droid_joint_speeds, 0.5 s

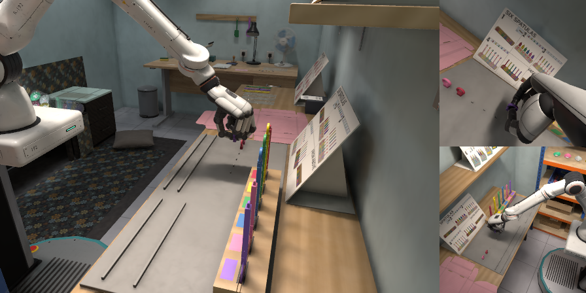R joints -21 35 99 -55 20 62, 721 213 909, 0 1 -100, 100 -2 0, 0, tips 25 53 154, 27 78 157, 9 64 89, -14 61 79, -31 60 72. Torso joints 567. Base. Camera 864 -710 1315, -19 89 -42, 98 22 3

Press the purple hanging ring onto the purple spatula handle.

[0.18, -0.18, 0.22, -0.02, -0.27, 0.07, 1.00, 0.000, 0.000, 0.000, 0.000, 0.000, 0.000, 0.000, 0.000, 0.000, 0.000, 0.000, 0.000, 0.000, 0.000, 0.000, 0.000, 0.000, 0.000, 0.000]
